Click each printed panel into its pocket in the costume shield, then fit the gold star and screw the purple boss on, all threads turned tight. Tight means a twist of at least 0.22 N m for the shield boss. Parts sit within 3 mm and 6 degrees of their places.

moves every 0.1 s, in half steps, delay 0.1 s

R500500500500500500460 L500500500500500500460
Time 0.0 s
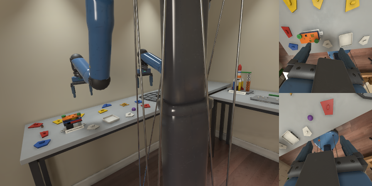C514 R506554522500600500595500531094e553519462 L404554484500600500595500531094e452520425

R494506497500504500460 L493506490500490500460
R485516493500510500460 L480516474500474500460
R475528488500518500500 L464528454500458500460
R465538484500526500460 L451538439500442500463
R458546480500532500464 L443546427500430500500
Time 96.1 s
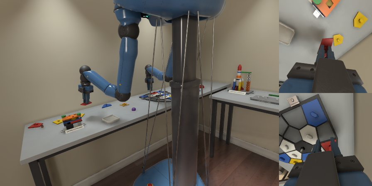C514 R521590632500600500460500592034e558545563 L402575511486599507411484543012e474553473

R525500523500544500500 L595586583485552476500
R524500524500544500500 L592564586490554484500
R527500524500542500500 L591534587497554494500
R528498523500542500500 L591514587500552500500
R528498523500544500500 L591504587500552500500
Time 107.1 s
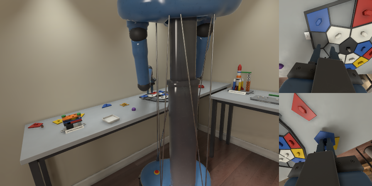C514 R599590625501600500597499526012e606549547 L507590599501600500593499537034e502553522

R406500464499480501500 L373500459
R406500464501480501500 L373502459499498501500
R406498464501480501500 L373502459
R406500464499480501500 L372502458
R404500465499480501500 L370500459500498503500
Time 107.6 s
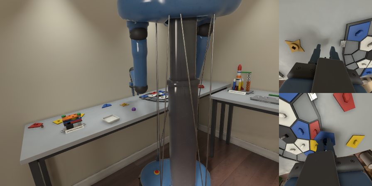C514 R576590615500600501591499542012e599550541 L476590588501600500592499538034e498554514

R404500465499480501500 L372500460
R404498462500480500500 L372502460500498503500
R404498462500480500500 L372502458499498501500
R406500464499480501500 L370500459499498501500
R407500465500480503500 L372500460
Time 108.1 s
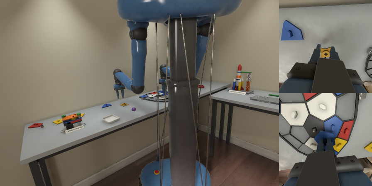C514 R549590605501600500581499559012e591549540 L441590576501600500592499540034e489552518

R417500469500484503500 L386504463500498503500
R434502472500486500500 L408510469
R455516483500490500500 L438520479
R475534488 L461528488
R489534494499498501500 L482526496
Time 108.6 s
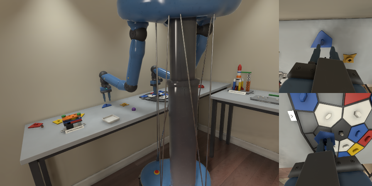C514 R531593598501600500572499569012e584547540 L417594568501600500591499541034e479550521

R497524497 L494516500
R500512500 L499508501
hold
hold
hold
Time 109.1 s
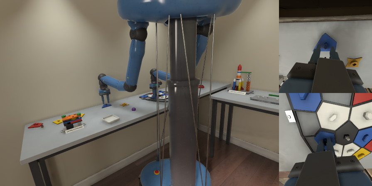C514 R530598597500600500572500569012e585548540 L415597568500600500591500541034e479550521

hold
R501498501
R503498503
hold
R500500500
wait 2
R499498501498500510500 L500500503
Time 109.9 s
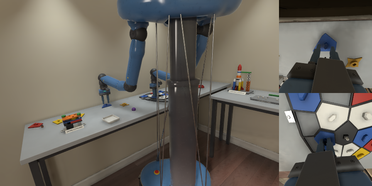C514 R530597598500600500572500569012e585548540 L415597568500600500591500541034e479550521

R500500503497500517500 L500502503
R503504503498500513500 L500502503
R501510501 L501502501
R499512501 L500502500
R500514500 L500504500
